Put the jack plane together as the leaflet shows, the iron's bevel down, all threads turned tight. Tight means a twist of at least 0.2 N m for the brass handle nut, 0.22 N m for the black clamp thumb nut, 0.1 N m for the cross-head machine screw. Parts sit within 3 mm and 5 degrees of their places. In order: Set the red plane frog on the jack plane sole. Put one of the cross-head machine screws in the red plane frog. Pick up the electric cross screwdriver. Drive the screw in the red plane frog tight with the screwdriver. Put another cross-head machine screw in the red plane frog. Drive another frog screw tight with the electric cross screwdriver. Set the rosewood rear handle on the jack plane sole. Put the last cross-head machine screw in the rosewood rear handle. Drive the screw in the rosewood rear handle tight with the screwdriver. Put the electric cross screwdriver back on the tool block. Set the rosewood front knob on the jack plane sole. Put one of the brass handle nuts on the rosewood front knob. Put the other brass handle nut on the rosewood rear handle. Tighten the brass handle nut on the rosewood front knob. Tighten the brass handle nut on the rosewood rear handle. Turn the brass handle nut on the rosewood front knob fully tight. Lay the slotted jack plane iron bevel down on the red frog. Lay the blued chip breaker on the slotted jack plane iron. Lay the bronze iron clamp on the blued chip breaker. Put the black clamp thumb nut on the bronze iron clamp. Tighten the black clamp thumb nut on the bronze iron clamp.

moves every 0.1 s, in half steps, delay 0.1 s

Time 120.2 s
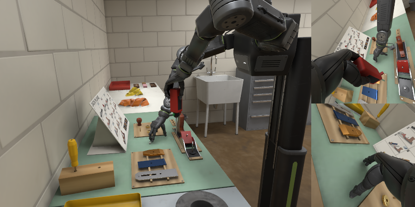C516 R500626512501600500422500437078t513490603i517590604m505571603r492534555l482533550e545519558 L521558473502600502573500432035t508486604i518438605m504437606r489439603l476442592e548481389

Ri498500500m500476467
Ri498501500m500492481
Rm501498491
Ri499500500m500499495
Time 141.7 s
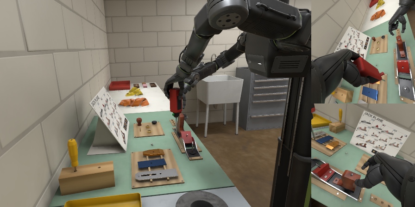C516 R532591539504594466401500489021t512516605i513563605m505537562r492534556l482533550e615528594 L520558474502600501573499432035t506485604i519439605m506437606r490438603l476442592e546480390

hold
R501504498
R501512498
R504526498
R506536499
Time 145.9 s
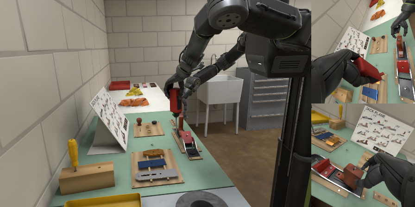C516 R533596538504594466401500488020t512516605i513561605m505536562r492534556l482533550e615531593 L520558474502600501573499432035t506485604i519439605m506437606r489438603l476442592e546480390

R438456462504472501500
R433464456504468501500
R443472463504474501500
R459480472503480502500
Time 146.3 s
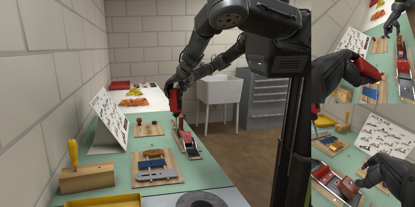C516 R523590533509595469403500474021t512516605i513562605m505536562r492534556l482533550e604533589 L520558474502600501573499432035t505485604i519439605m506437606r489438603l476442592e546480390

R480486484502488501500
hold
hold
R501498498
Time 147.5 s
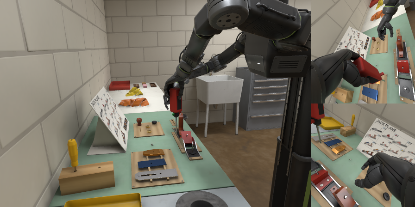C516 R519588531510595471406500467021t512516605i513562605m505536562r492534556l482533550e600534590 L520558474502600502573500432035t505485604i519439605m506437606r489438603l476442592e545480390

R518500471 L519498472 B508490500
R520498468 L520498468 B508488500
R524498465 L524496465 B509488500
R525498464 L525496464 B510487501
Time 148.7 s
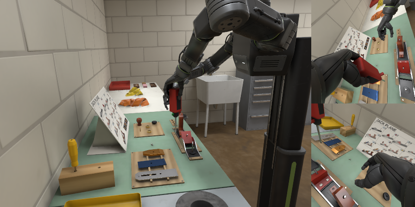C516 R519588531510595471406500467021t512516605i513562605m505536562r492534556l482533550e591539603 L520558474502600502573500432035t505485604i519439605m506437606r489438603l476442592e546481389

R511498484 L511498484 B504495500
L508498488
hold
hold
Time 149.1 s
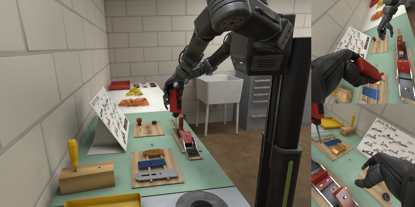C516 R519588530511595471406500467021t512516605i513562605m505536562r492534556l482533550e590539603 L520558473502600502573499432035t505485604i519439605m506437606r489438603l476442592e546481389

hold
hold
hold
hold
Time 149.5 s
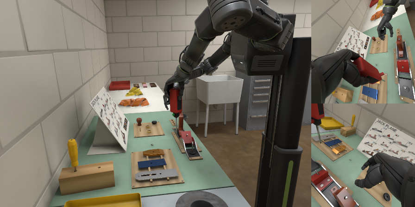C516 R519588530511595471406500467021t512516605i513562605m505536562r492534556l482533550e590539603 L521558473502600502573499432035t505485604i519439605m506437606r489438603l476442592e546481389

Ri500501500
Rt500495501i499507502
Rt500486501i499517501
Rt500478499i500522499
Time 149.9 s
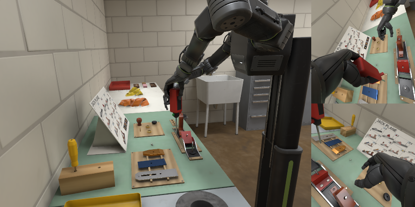C516 R519588530511595471406500467030t512511606i512570607m505536562r492534556l482533550e590539603 L521558473502600502573499432035t505485604i519439605m506437606r489438603l476442592e546481389

Rt501479498i501519497
hold
Rt500493498
hold
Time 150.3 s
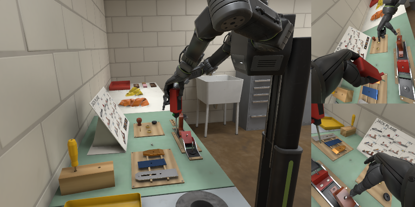C516 R519588530511595471406500467059t513491604i513588604m505536562r492534556l482533550e590539603 L520558473502600502573499432035t505485604i519439605m506437606r489438603l476442592e546481389

hold
hold
R494500491502496501500t500508501i500492501
R482502480502492501500t501512498i500486494
R461506461505484503500t500515491i500485489
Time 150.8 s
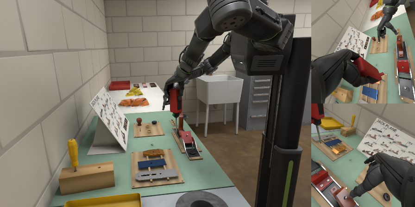C516 R519588530511595471406500466054t512493604i513584605m505536562r492534556l482533550e589540602 L521558473502600502573499432035t505485604i519439605m506437606r489438603l476442592e546481389

R442512440507478505500t500513487i500489487
R423514425508470506500t500510489i501491492
R414516414510466507500t501511494i501490497
R409516410512464508500t501511498i501490499
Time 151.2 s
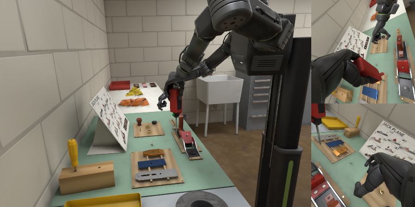C516 R509590521512596476411500454029t513510592i513567592m505536562r492534556l482533550e577544592 L520558473502600501573499432035t505485604i519439605m506437606r489438603l476442592e546481389

R410516412512464508500t501511500i500495500
R419514417510468507500t501508500i501495500
R430510430507472507500t500499500i500499500
R449506448505480506500t499494499i500498499m500500499r500500498l500500499
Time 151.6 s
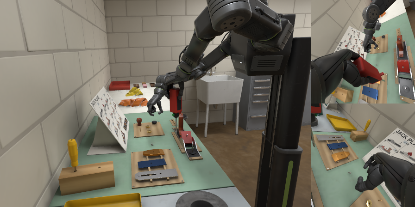C516 R495593507514598484421501438013t514522591i514559592m505536562r492534556l482533550e562544577 L520558473502600501573499432035t505485604i519439605m506437606r489438603l476442592e546481389

R466504465504486505500t500497500i500498500m500500501r499500500l501500500
R482502480t500503500r500500501l501500500
Rm500500501r500500501l500500501
Rt500505500i500499500
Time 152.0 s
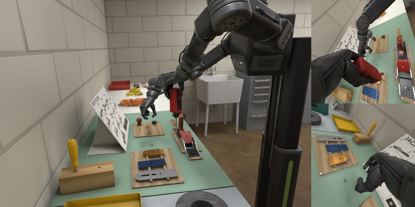C516 R489595502513598487427501432014t514520591i514557592m505536563r491534556l483533550e557543570 L520558473502600502573499432035t505485604i519439605m506437606r489438603l476442592e546481389

Rt500501499i500498499m500500499r500500499l500500499
Ri500499500r500500499l500500499
Rt500500499i500498499
R503498502m500500499r500500499l500500499
Ri500499500m500500501r500500501l500500501
R504498505t501501501i500501501m500500501r500500501
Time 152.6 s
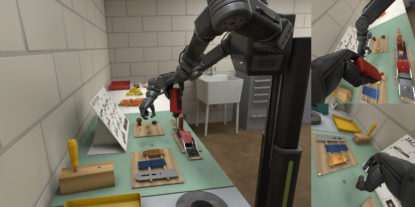C516 R488595501512598487427500432010t514522590i515555591m505536562r492534555l482533549e557543570 L520558473502600502573499432035t505485604i519439605m506437606r489438603l476442592e546481389

R504498505
hold
hold
hold
hold
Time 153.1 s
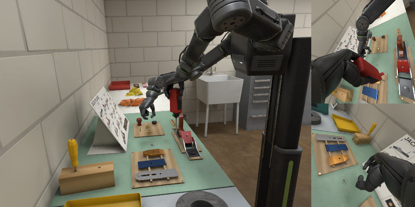C516 R489595502512598487427500432010t515523591i515556592m505536563r492534556l482533550e558543570 L520558473502600502573499432035t505485604i519439605m506437606r489438603l476442592e546481389

R502502501 Lt509457481m498515495r502507498
R502508501e496506499 Le503500499
R502516501e496516499 L503494502e506502499
R503526502e496526499 Le508506498
R503532502e498536499 Le511508498
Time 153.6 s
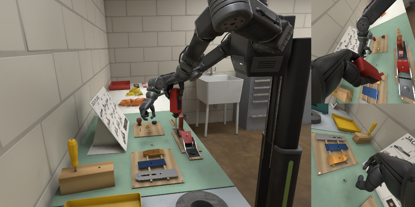C516 R488597502512598487427500432010t515523591i515556592m505536563r492534556l482533550e557545571 L520558473502600502573500432035t506485604i519439605m505437606r490438603l476442592e547482389

R504540501e499542497 Le514512497
R504546501e498548496 Le517514497
R503550499e498552496 L503496499e518516498
R503554499e498554496 Le519518496
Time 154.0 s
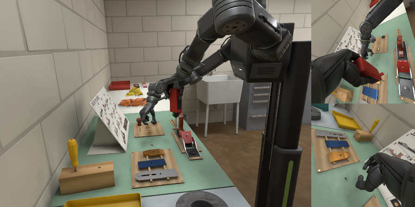C516 R489604502512598487427500432010t515523591i515556592m505536563r492534556l482533550e557552571 L520558473502600502573500432035t506485604i519439605m505437606r490438603l476442592e550484388

R502554501e498554496 Le519520496
R502550501e498554499 Lr501506499e518520498
R503546502e498550499 L503498502e517520500
R503540502e498544499 Le514520500
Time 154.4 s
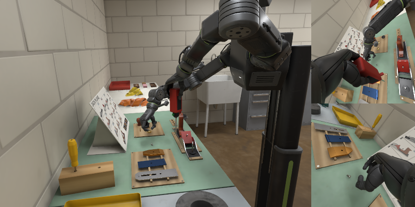C516 R489613502512598487427500432010t515523591i515556592m505536563r492534556l482533550e557561571 L520558473502600502573500432035t505485604i519439605m505436606r490437603l476442592e553488387

R503534502e499536497 Le510518500
R503526499e498526496 L503498502e507514500
R503516499e498516496
hold
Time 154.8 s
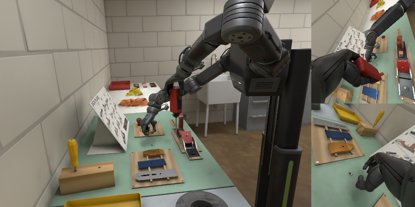C516 R489618502512598487427500432010t515523591i515556592m505536563r492534556l482533550e557566571 L521558473502600502573500432035t505485604i519439605m505436606r490437603l476442592e555490387

hold
hold
R504504498502498501500
R505510496502496501500
R510520490502494504500
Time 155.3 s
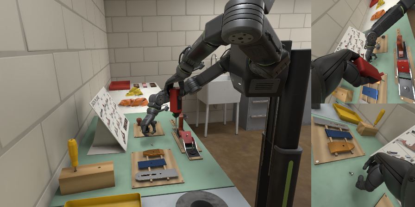C516 R489618502512598488427500431010t515523591i515556592m505536563r492534556l482533550e557566570 L521558473502600502573499432035t505485604i519439605m505436606r490437603l476442592e555490387

R511528484502492504500
R512534482504492505500
R511536484504492505500
R511534488
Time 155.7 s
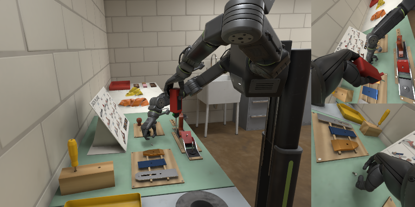C516 R490623499511599490430500428010t515523591i515556592m505536563r492534556l482533550e558568568 L521558473502600502573499432035t505485604i519439605m505436606r490437603l476442592e555490387

R507532493
R504524498
R503516499
hold
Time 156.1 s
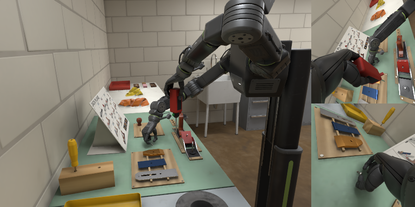C516 R490628498510599490431500428010t515523591i515556592m505536563r492534556l482533550e558570566 L521558473502600502573499432035t505485604i519439605m505436606r490437603l476442592e555490387

hold
R503500502
R503500502
hold
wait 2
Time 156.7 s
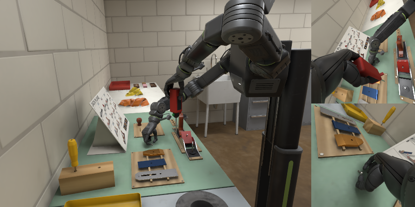C516 R491629498510599490431500428010t515523591i515556592m505536563r492534556l482533550e558570566 L521558473502600502573499432035t505485604i519439605m505436606r490437603l476442592e555490387

R503500499500498500500
R503502499
R503506499
R503508502
R503508502
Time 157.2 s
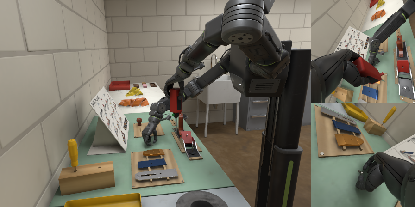C516 R491630498510599490432500427010t515523591i515556592m505536563r492534556l482533550e558570565 L521558473502600502573499432035t505485604i519439605m505436606r490437603l476442592e555490387

R503508502
hold
hold
hold
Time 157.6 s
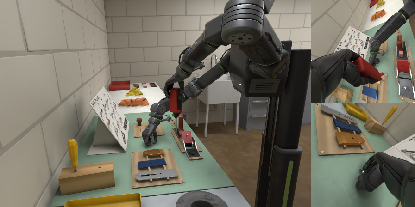C516 R491631498510599490432500427010t515523591i515556592m505536563r492534556l482533550e558570565 L521558473502600502573500432035t505485604i519439605m505436606r490437603l476442592e555490387

Rt500503500i500497500
Rt500505500i501495500
hold
Ri501496500
R503498499
Rt500501500i500498500
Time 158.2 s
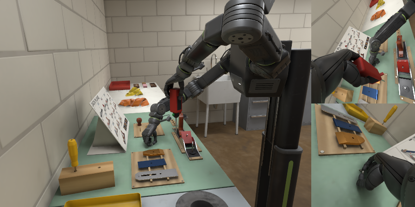C516 R491631498510599490432500427003t515528591i516550592m505536563r492534556l482533550e558570565 L521558473502600502573499432035t505485604i519439605m505436606r490437603l476442592e555490387

Rt500502500
Rt500498499i500498499
Rt500499499i500497499m500500498r500500498l501500498
Rm500500497
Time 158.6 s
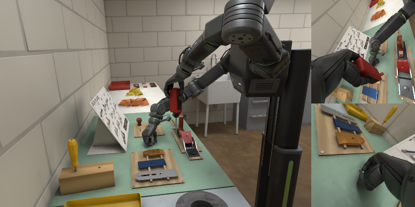C516 R491631498510599490432500427003t515527590i516549592m505536563r492534556l482533550e558570565 L521558473502600502573499432035t505485604i519439605m505436606r490437603l476442592e555490387

Rt500503499i500497499r500500497
Rm500500497l500500498 Lr500506499
Rr500500498
Rr500501498
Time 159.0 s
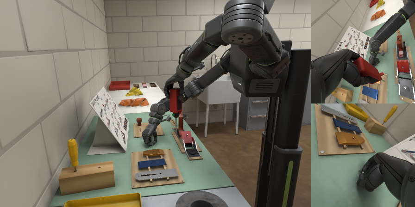C516 R491631498510599490432500427002t515528590i515548591m505536559r492534553l482533548e558570565 L521558473502600502573499432035t505485604i519439605m505436606r490437603l476442592e555490387

Rm500500499l500501499
hold
hold
R503496502
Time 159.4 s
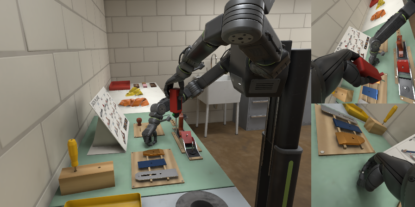C516 R491631498510599490432500427002t515528590i515548591m505536558r492535551l482534546e558570565 L521558473502600502573499432035t505485604i519439605m504436606r490437603l476442592e555490387

R503494502
R502488501
R502482501
R503478499
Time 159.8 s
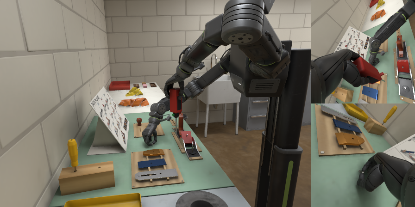C516 R491630498510599491432500427002t515528590i515548591m505536558r492535551l482534546e558570565 L521558473502600502573499432035t505485604i519439605m504436606r490437603l476442592e555490387

R503476499
R503476499
R502478501
hold
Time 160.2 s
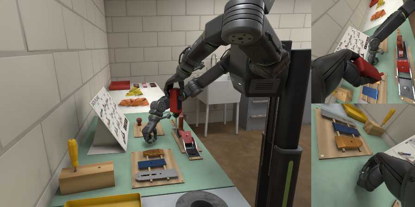C516 R491626498510599490432500427002t515528590i515548591m505536558r492535551l482534546e558569566 L521558473502600502573499432035t505485604i519439605m504436606r490437603l476442592e555490387

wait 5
R503498499
hold
hold
R503488499 L502502501
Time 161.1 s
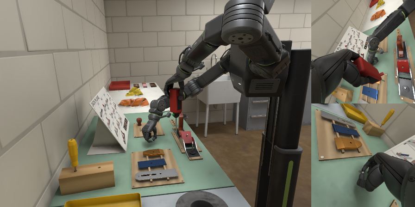C516 R491625498510599490432500427002t515528590i515548591m505536558r492535551l482534546e558569567 L521558473502600502573499432035t505485604i519439605m504436606r490437603l476442592e555490387

R504476501 L503510502e491518499
R517462504500496500500 L503524502e485532497
R530452509500490500500 L503536502
R551446514502482501500 L503544502
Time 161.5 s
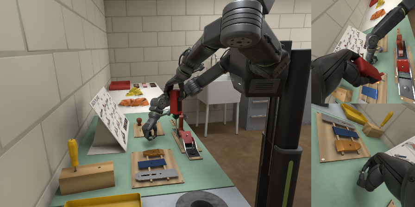C516 R492621498510599491433500426002t515528590i515548591m505536558r492535551l482534546e558568569 L520562473502600502573499432035t505485604i519439605m504436606r490437603l476442592e553494387

R567446519502476501500 L505548503t508457481m500516494r500506499
R580446521502470501500 L505546503
R586446523500468500500 L505542503
R588446524500468500500 L503532502
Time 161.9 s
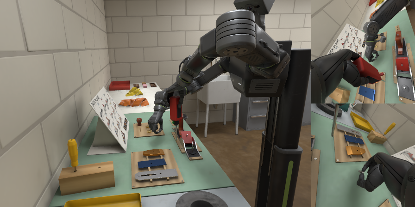C516 R503612501509599493444500417002t515528590i515548591m505536558r492535551l482534546e562565579 L521570473502600502573499432035t504485603i519439605m505436605r489437603l476442592e550499387

R586448523501468498500 L504522501
R582452522503470499500e519474550
R574456519503474499500e515474542
R559466514500480500500
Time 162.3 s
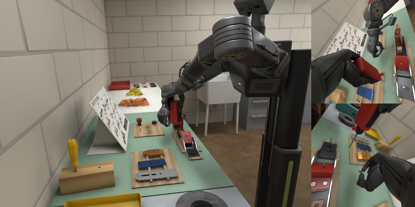C516 R516604505510599496458500409002t515528590i515548591m505536558r492535551l482534546e565562587 L521573473502600502573499432035t504485603i519439605m505436605r489437603l476442592e549501387

R542476510500486500500
hold
R512492504501494498500
hold
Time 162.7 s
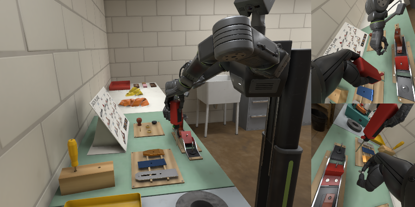C516 R521602506510599496464500407002t515528590i515548591m505536558r492535551l482534546e567560590 L521573473502600502573499432035t504485603i519439605m505436605r489437603l476442592e549501387

hold
hold
R503500499
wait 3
R508498503501500506500 L502492501t511457482
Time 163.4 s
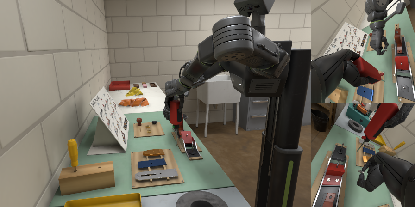C516 R521601506510599497464501407002t515528590i515548591m505536558r492535551l482534546e566560590 L521573473502600502573499432035t504485603i519439605m505436605r489437603l476442592e549501387

R514496505504500512500 L502484501e502498501
R525496510509500523500 L502472501497500501500e503500495
R534494514512500532500 L503460502
R543494515513500541500 L503450502
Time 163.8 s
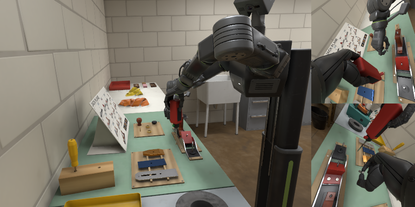C516 R522601507503600499464500407002t515528590i515548591m505536558r492535551l482534546e569560592 L521570473502600501573499432035t506485604i519439605m505437605r489438603l476442592e550501387

R546496517515500545500 L503444502
R546498517518500549500 L503446502
R546500517518500549500 L502452501
R542506517518500549500 L502464501
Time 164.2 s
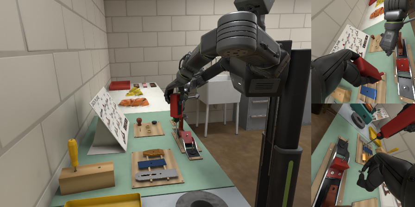C516 R528601510478597508464500407002t515528590i515548591m505536558r492535551l482534546e576561597 L521562474502600500573499432035t506485604i519439605m505437605r489438603l476442592e552497386

R539512517518500549500m500500501r500500501 L503474499
R536522518518498549500 Lt508457481m499515495r501506499
R534528518518498549500 L502490501
R532532517518498549500
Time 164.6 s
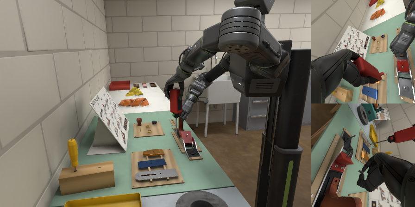C516 R533603513454587517465499407002t515528590i515548591m505536558r492534552l482534546e585566599 L521559474502600500573499432035t506485604i519439605m505437605r489438603l476442592e553496386

R529534515519498547500
R523538516517498546500
R516542516518500541500
R504546515514500536500
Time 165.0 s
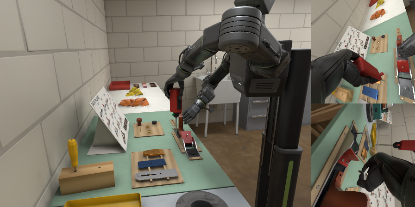C516 R536608516434571524465499406002t515528590i515548591m505536558r492534552l482534546e595571599 L521558474502600500573499432035t506485604i519439605m505437605r489438603l476442592e553496386

R495550514511500530500e526520491
R488548511509500523500
R485546511506500516500
R483536508
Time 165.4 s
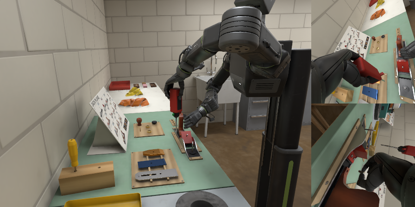C516 R535615518423558528465499406002t515528590i515548591m505536558r492534552l482534546e599574597 L521559474502600500573499432035t506485604i519439605m505437605r489438603l476442592e553496386

R481530506503500507500
R482524505
R485520504
R491514503
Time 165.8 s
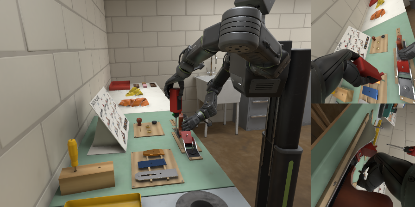C516 R532620519421555529465499406002t515528590i515548591m505536558r492534552l482534546e599575596 L521558474502600500573499432035t506485604i519439605m505437605r489438603l476442592e553496386

R496510502
hold
hold
hold
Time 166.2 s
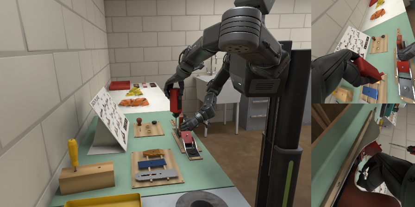C516 R531622520421554529465500406002t515528590i515548591m505536558r492534552l482534546e599575596 L521559474502600500573499432035t506485604i519439605m505437605r489438603l476442592e553496386

hold
hold
Lt507457481
hold
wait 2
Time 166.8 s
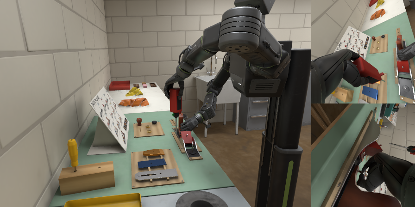C516 R531622520421554529465500406002t515528590i515548591m505536558r492534552l482534546e599575596 L521559474502600500573499432035t504485603i519439605m505436605r489437603l476442592e553496386

R502500501
R502502501
R502504501500498500500
R502504501
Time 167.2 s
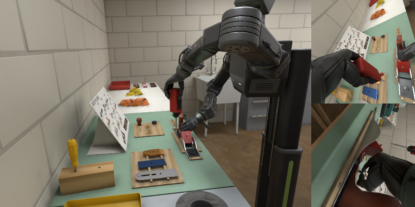C516 R531623520421554529466500406002t515528590i515548591m505536558r492534552l482534546e599575596 L521559474502600500573499432035t504485603i519439605m505436605r489437603l476442592e553496386

R502504501
R502504501
R503504499
R501504498 Lt510457482
